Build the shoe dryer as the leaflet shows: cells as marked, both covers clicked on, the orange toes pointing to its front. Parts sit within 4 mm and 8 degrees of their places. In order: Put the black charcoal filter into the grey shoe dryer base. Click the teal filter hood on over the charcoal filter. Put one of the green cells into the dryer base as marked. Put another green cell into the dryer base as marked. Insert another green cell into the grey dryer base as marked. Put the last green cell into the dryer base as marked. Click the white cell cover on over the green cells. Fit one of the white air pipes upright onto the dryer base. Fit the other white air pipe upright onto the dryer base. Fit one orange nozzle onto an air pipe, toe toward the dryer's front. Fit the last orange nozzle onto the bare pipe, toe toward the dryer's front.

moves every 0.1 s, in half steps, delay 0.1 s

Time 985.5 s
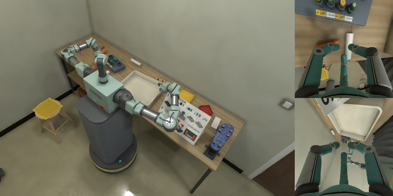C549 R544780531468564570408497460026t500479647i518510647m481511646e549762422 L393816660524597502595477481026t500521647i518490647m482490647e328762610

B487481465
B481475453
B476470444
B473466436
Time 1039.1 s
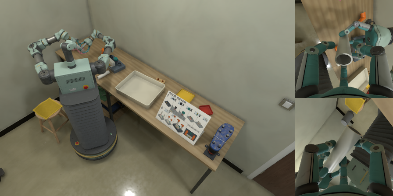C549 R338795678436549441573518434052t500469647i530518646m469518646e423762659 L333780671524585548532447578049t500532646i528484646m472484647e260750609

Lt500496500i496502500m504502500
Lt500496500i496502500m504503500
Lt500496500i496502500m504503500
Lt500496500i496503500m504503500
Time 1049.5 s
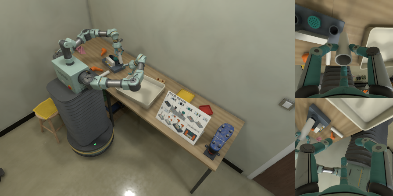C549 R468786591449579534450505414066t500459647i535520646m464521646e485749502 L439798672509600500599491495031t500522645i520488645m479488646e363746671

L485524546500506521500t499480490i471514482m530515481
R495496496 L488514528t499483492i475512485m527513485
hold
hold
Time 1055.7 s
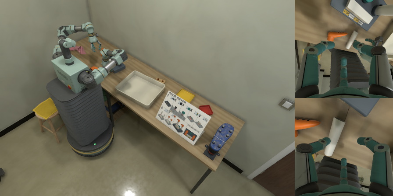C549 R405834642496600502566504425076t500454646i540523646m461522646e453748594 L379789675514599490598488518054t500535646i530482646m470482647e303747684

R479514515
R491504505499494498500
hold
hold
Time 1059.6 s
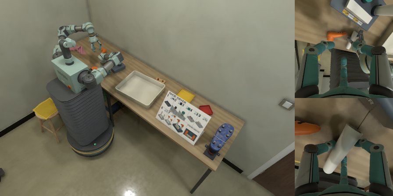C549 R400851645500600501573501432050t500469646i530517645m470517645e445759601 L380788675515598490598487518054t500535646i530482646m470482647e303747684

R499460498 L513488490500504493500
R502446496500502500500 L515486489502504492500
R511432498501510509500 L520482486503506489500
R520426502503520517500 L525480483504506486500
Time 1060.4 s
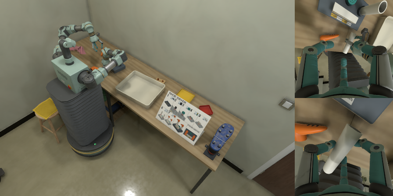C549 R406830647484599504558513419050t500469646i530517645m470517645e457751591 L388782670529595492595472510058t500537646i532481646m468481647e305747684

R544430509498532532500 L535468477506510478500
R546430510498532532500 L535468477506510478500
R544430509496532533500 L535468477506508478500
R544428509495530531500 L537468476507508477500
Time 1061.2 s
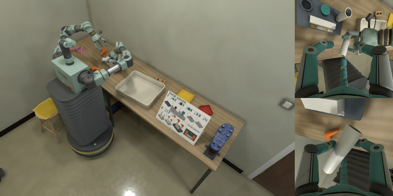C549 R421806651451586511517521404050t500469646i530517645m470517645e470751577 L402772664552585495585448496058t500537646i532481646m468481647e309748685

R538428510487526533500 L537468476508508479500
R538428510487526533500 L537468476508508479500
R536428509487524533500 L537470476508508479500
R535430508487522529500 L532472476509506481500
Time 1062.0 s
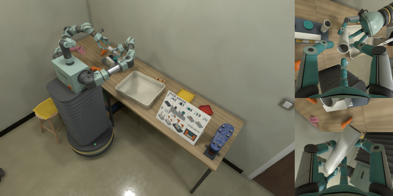C549 R431785655429569515488508401050t500469646i530517645m470517645e471750576 L413764658568573498572433485058t500537646i532481646m468481647e314749685

hold
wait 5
R497498495
hold
hold
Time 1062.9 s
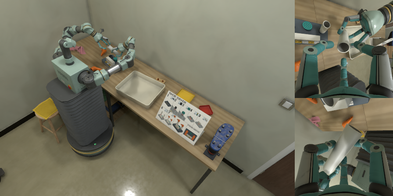C549 R431784656428568515486507401050t500469646i530517645m470517645e471749576 L413764658568573498572432484058t500537646i532481646m468481647e314749685

R500498496
hold
L502498496
L513510499
L527522498499502503500
L534532499
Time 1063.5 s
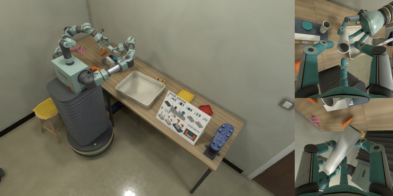C549 R432784655428568515486507401050t500469646i530517645m470517645e471749576 L414764658569573498572432484058t500537646i532481646m468481647e315749685

L533530497
L526526497
L520520495
hold
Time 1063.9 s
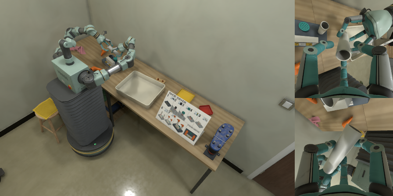C549 R432784656428568515486507401050t500469646i530517645m470517645e471749576 L420770658567574497573433484058t500537646i532481646m468481647e320752685

L505504497
hold
hold
Lt500496500i496503500m504503500
hold
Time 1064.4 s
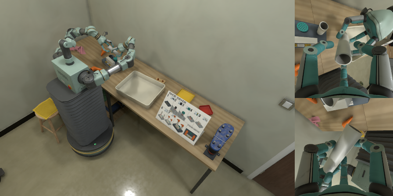C549 R432784655428568515486507401050t500469646i530517645m470517645e471749576 L421772658568574497572433484058t500537646i532481646m468481647e321753685

Lt500496500m505503500
Lt500496500i496502500m505503500
Lt500496500i496502500m505503500
Lt500496500i496502500m505503500
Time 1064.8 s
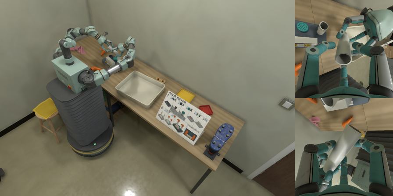C549 R432784655428568515486507401050t500469646i530517645m470517645e471749576 L421772658568574497572433484047t500532646i528484646m473485647e321753685

Lt500496500i496502500m505503500
Lt500496500i496502500m505503500
Lt500496500i496502500m505503500
Lt500496500i499501500m500500499
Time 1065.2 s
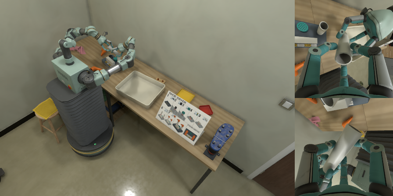C549 R432784655428568515486507401050t500469646i530517645m470517645e471749576 L421772658568574497572433484036t500526646i523487647m478488647e321753685

Lt500495498i493504497m508504496
Lt500485493i479512489m522513488
Lt500476487i469518479m533519478
Lt500481491i474515485m527515484
hold
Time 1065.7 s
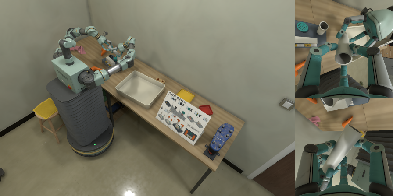C549 R432784655428568515486507401051t500468646i530517645m470517645e471749576 L421772658568574497572433484031t500524646i521488646m481489646e321753685

Lm525514485
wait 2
Rt500501500i501501501m499501501
Rt500499500i499500500m501500500
Rt500499500i501500500m499501500
Rt500498500i503501500m498501500
Rt500497500i504502500m496502500
Rt500493500i505503500m495502500
Rm497501501
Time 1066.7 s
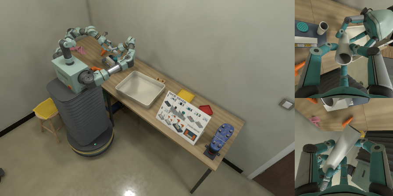C549 R432784655428568515486507401056t500466647i532518646m469518646e471749576 L421772658568574497572433484031t500524646i521487646m481489646e321753685

R498498497i502501501m498501501
Rt500498500
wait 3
R504492495
R517482493
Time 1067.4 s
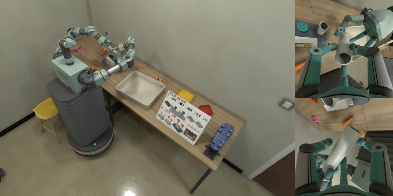C549 R432784655428568515486507401065t500459647i536520647m465520647e471749576 L421772658568574497572433484031t500524646i521487646m481489646e321753685

R529468490
R541458487
R541456487
R537460488
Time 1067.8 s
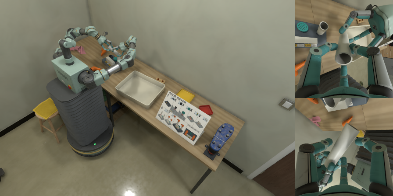C549 R437779654428568515486508401065t500459647i536520647m465520647e470746575 L421772658568574497572433484031t500524646i521487646m481489646e321753685

R524472490
R512484493
hold
hold
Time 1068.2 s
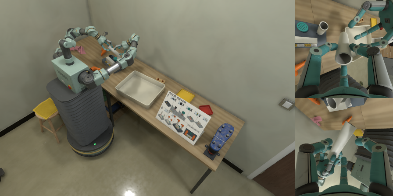C549 R441775654428568515486508401065t500459647i536520647m465520647e470744575 L421772658568574497572433484031t500524646i521487646m481489646e321753685

hold
R509502472 L482496520498496508500
R523506447500500496500 L464496545497492518500
R536510419497504488500 L449500576494488529500
R542512401495508480500 L446506594493486536500
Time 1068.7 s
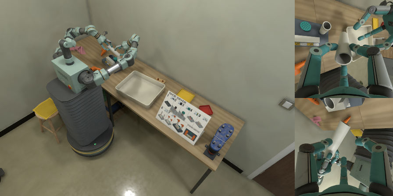C549 R443776650429569515486507401065t500459647i536520647m465520647e472744572 L418772661564577497576436486031t500524646i521487646m481489646e319752685

R545512390493512472500 L453518609491484540500
R544512389491512468500 L461528616492484542500t500480490i473516484m527514484
R541510388491512466500 L473542616494482541500t500477488i470518481m530516481
R541512388491512466500 L482552615496482541500t500474486i467519477m533518477
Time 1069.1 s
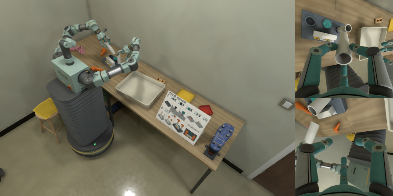C549 R452779630443581516481506402065t500459647i536520647m465520647e482740548 L409776682543590498590457498031t500524646i521488646m481489646e318745684

R541512388491514466500 L493560611498480540500t500473485i466520475m534519475
R541512388492514467500 L502568606499480542500i466520476
R539510392493514469500 L508576593501482541500m534519476
R535510398495512473500e500484409 L511580579502482538500
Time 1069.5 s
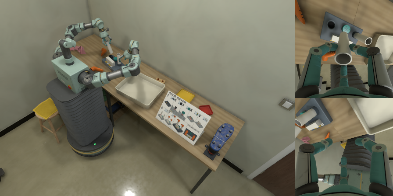C549 R460781611462591516474506404065t500459647i536520647m465520647e485736529 L407787702519598499598481509031t500523645i521487646m481489646e331743683

R528508417495508480500 L511572554504486530500
R519506438497504488500 L508558533503488521500
R508502465 L504534514503494512500
Lt500479490i472518482m529515482
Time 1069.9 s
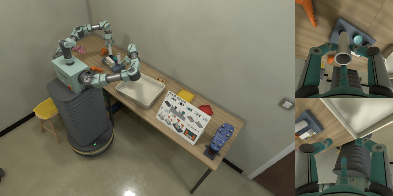C549 R465783598473595516470508405065t500459647i536520647m465520647e484735519 L409799711503600500599497517030t500523645i521487646m481489646e342745680

R498498497 L497502499t500482491i475516485m525513485
hold
hold
hold
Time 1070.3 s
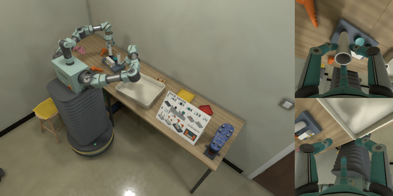C549 R466783597474595516470508405065t500459647i536520647m465520647e484735517 L409801711500600501598500518031t500524645i521488646m481489646e345746680

hold
R496496500
R497496502
hold
hold
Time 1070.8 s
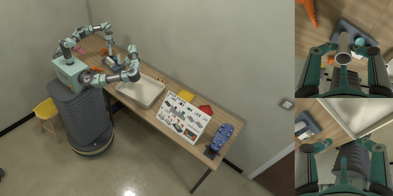C549 R466783597474595516470508405065t500459647i536520647m465520647e484735517 L409801711500600501598500518031t500524645i521488646m481489646e345746680

hold
L497506499498500501500
L497516499
L497524499499500503500
L497526499
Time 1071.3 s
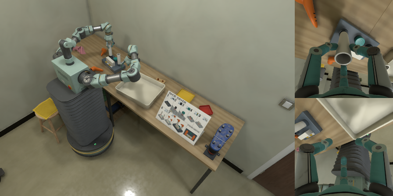C549 R466783597474595516470508405065t500459647i536520647m465520647e484735517 L409803712500600500598500518031t500524645i521488646m481489646e345747680

L497526499
L496528498
L496530498
L496536498t500479490i471517482m528516483
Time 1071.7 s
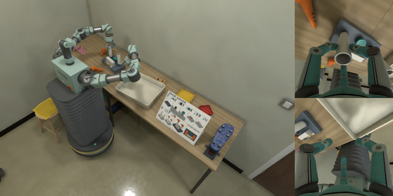C549 R466783597474595516470508405065t500459647i536520647m465520647e484735517 L409807711499600501598501518031t500523645i522488646m481489646e345750680

L497542499t500476488i468518479m530517480
L497548499t500473486i465520475m533519477
L497548499
L497546499
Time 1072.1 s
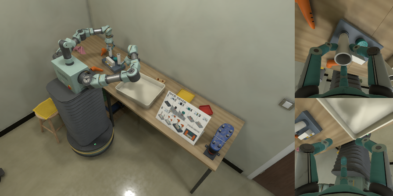C549 R466783597474595516470508405065t500459647i536520647m465520647e484735518 L409812712499600501598501518030t500523645i521487645m481489645e345753681

L495536499i466520476
L495532499498500501500t500474486i467520477m534520475
hold
hold
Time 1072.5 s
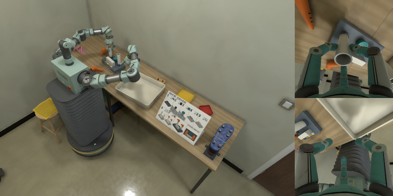C549 R466783596474595516470508405065t500459647i536520647m465520647e484735518 L409813711500600501598500518030t500523645i521487645m482489645e345753681

R498498504
L496528500t500480491i473516485m526516484
L496512500t500493497i490506496m510506496
L496498500t500501500i500500501m500500501
L496494500t500502500i501499500m499499500
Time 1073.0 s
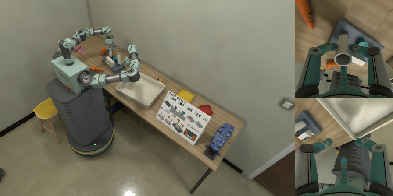C549 R466783597474595516470508405065t500459647i536520647m465520647e484735518 L409813711499600500598501518033t500524645i522487645m480488645e346753681

Lt500503500i502499500m498499500
Lt500504500i503499499m498499499
L495496496t500509501i507497500m491495500
Lt500507501i506497501m490495501
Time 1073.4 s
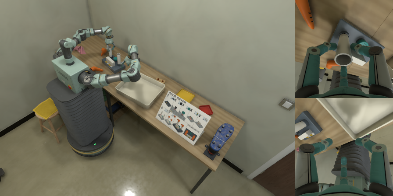C549 R466783597474595516470508405065t500459647i536520647m465520647e484735517 L409813712499600500598501518039t500528645i525485645m478487645e345753681

Lt500505501m493496501
hold
hold
hold
L496498498
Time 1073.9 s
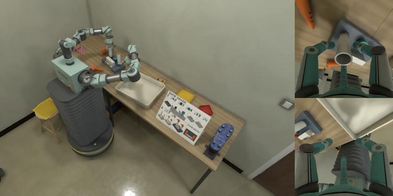C549 R466783597474595516470508405065t500459647i536520647m465520647e484735517 L409812712499600500598501518053t500534646i530483646m470482646e345752681

L495498499
hold
hold
hold
R478518510501500495500t500504500i496498500m504498500 L497474499
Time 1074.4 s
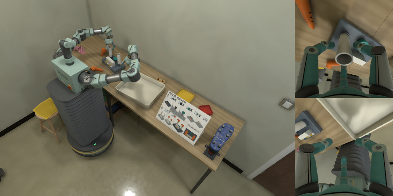C549 R466783597474595516470508405065t500459647i536520647m465520647e484735517 L408812712499600500598501518053t500534646i530483646m470482646e345752681

R458538523503498489500t500505500 L496446498
R433562539505496485500t500505500i496498500m504498500 L490420492499500494500
R419572547506496483500t500507499i491495498m509495498 L479412484497500488500
R409576554508496482500t500501500i498499500m501499500 L459424470496502477500
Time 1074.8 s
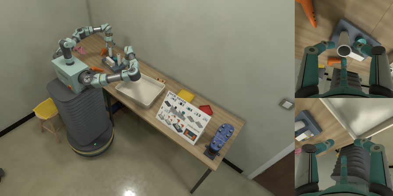C549 R457793603481597518472512405053t500465646i530517646m470517646e485737524 L408802711502600500598498518053t500534646i530483646m470482646e342746681

R404574558508494479500 L440440456496502470500
R401572560508494479500 L430452448493504465500
R400570563508494479500 L433454449493504465500e370528516
R400568563507496480500 L447460457494502471500
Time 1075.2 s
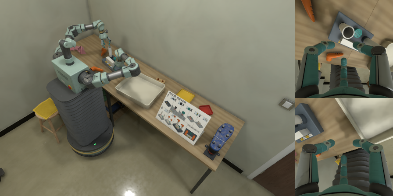C549 R441806613493597521478519404053t500465647i530517647m470517646e483739543 L398792703521598497597480516053t500534646i530483646m470482646e319747685

R403566564508496482500 L465468467497502479500
R405566563505496485500 L482480481
R404562566505496488500
R405558567e432530626 L500496496499500498500
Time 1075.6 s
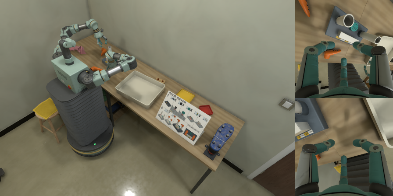C549 R424818625502597524482524405054t500465647i530517647m470517646e475743567 L393788699530595495594471516053t500534646i530483646m470482646e309749685

R403556568
R403552571
R401548572 L500496496
R401546572
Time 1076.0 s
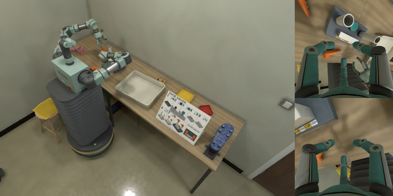C549 R409826637503597524483524405054t500465647i530517647m470517646e465748583 L393788699531595495594471516053t500534646i530483646m470482646e309749685

R401542572
R405540572
R410534569
R428526556
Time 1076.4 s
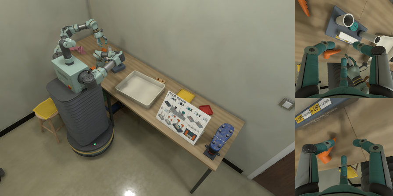C549 R390835651503597524483524405054t500465647i530517647m470517646e445757601 L393788699531595495594471516053t500534646i530483646m470482646e309749685

R447518540
R471510522
hold
hold
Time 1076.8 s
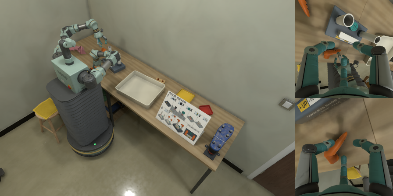C549 R383838657503597524483524405054t500465647i530517647m470517646e437760605 L393788699531595495594471516053t500534646i530483646m470482646e309749685

hold
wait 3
R501496497
R502496496 L502496496
hold
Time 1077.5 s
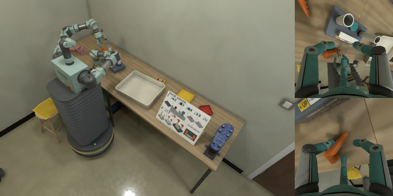C549 R383838657503597525483525405054t500465647i530517647m470517646e437760605 L393788699531595495594471516053t500534646i530483646m470482646e309749685

hold
hold
hold
R500516504503498501500
R499534510
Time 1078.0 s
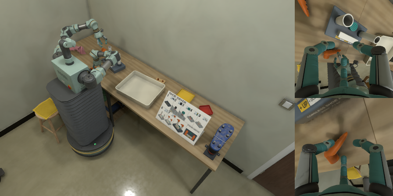C549 R384838657503597525483525405054t500465647i530517647m470517646e438760605 L394788699531595495594471516053t500534646i530483646m470482646e310749685

R498548513 L500498496
R500546512500498500500
R501538509
R500530504
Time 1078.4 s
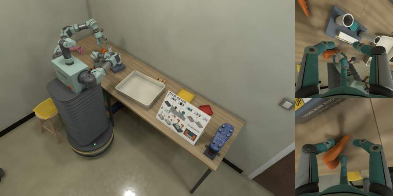C549 R383846660502597525484525405054t500465647i530517647m470517646e436767606 L394788699531595495594471516053t500534646i530483646m470482646e309749685

R501518502
hold
hold
hold
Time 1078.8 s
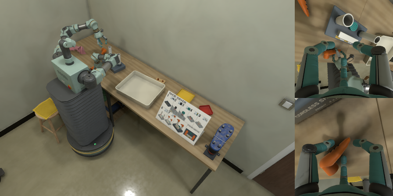C549 R384849661502597525485525405054t500465647i530517647m470517646e435769606 L394788699531595495594471516053t500534646i530483646m470482646e309749685

Rt500509500i491495500m507496500
Rt500513500
Rt500514500i491495500
hold
Rt500505500
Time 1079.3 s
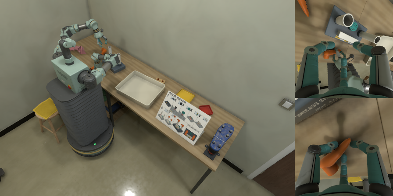C549 R384849661502597525484525405035t500477647i522513647m476514647e435769606 L394788699531595495594471516053t500534646i530483646m470482646e309749685

Rt500506499i497497499m502499500
Rt500508499i496495499
Rt500509498i495494498m503498500
Rt500509496i494493497m504497499
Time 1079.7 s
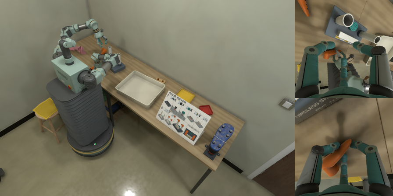C549 R384849661502597525484526405032t500480648i521513647m476515647e435769606 L394788699531595495594471516053t500534646i530483646m470482646e309749685

Rt500509495i493492496m504495499
Rt500509494i493490495m504494498
hold
hold
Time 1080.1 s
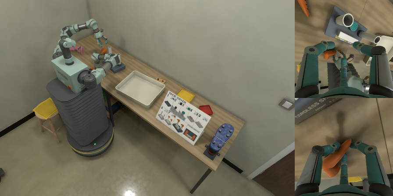C549 R384849660502597525484525405030t500481646i520512647m477514647e435769606 L394788699531595495594471516053t500534646i530483646m470482646e309749685

R501488497 Lt500505500i505497500m496498500
R501476497 Lt500507500i506497500m495497500
R499458498
R502444496
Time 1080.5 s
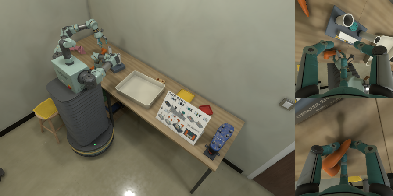C549 R384847661502597525484525405030t500480646i520511646m477514647e436767606 L394788699531595495594471516063t500540646i534480646m466480646e309749685

R523426489504492495500
R548414479508484493500 L501496495498500501500
R572410472512474488500 L508496482491496501500
R586412466513470486500 L519496466482492501500
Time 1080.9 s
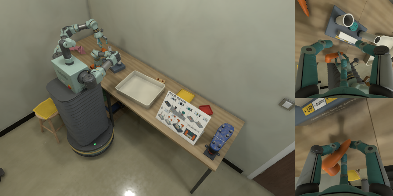C549 R387837659503596527489528405030t500480646i520511646m477514647e440759604 L393788699531595495594471516066t500541646i535480646m465480646e310749685

R594416463513466483500 L528496449472488500500
R596416462514466480500 L534496436464484502500
R597418464513466479500 L536498430461482504500
R595416465513466479500 L537498429459482505500
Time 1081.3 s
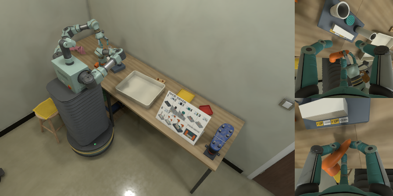C549 R403822654506593536510535407030t500480646i520511646m477514647e453745593 L398788692531594483593474526066t500541646i536480646m465479646e313751685

R595416465512466477500 L536498430459484505500
R595414465512466477500e554430406 L537498429458484508500
R594412466512468477500 L537498429459484510500
R592410467512468477500 L539498428459484510500
